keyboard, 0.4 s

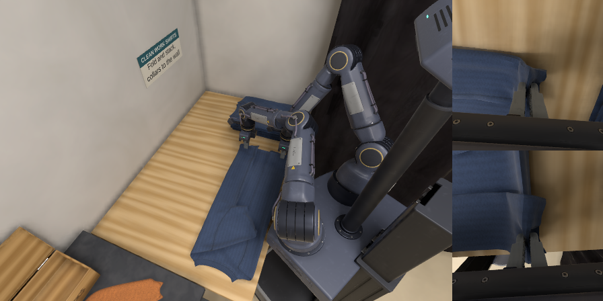R 242 921 797, -4 100 -2, 39 3 92, 8. L 65 920 871, -2 100 -3, 39 3 92, 6. Base. Camera 980, -3 74 67, 100 5 0

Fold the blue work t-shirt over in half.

R> a10 r46 s27 k2 j2 x4 L> a10 r46 s27 k1 j2 x1
